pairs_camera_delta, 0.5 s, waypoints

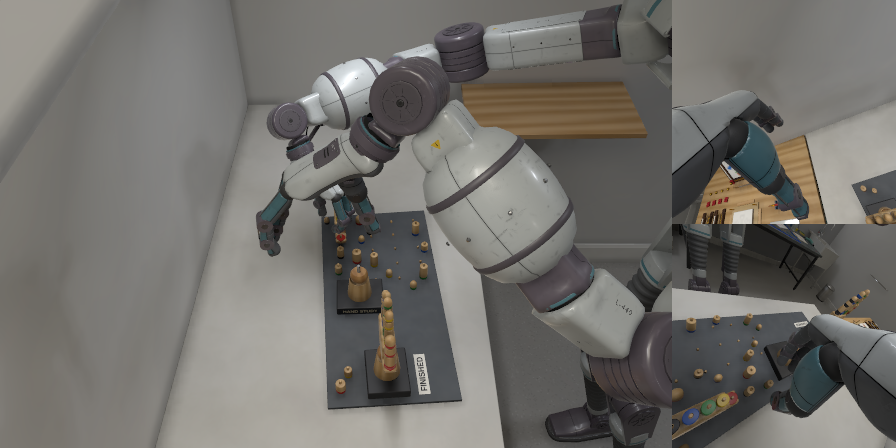R -12 -17 1539, 4 73 68, 64 51 -58, 43, tips 21 26 153, 34 90 155, 9 90 154. L -19 9 920, 5 72 69, 99 -13 6, 119, tips 22 14 152, 30 -130 154, 6 -130 154. Base. Camera 1215, -5 -72 -69

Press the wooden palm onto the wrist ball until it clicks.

R: position x=+4 y=-45 z=+61 rotation rx=-0.4 ry=-24.5 rz=-23.4 grip=+1 thumb thumb_x=+0 thumb_y=-1 thumb_z=+0 index index_x=+0 index_y=+1 index_z=+0 middle middle_x=+0 middle_y=+0 middle_z=+0 | L: position x=+0 y=+0 z=+0 | base forward=+0 left=+0 turn_left=+0.0
